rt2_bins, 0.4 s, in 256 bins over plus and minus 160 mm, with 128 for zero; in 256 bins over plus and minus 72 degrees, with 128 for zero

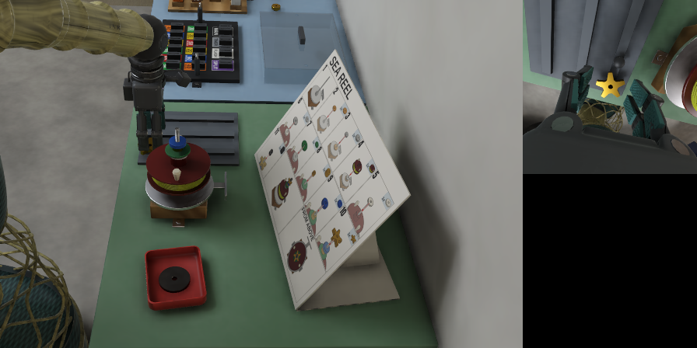R 488 198 60, 0 0 -100, 30 -95 0, 64. Camera 926 -758 881, -15 73 -67, 97 25 6

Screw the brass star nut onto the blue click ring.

0 128 128 124 128 128 128 110
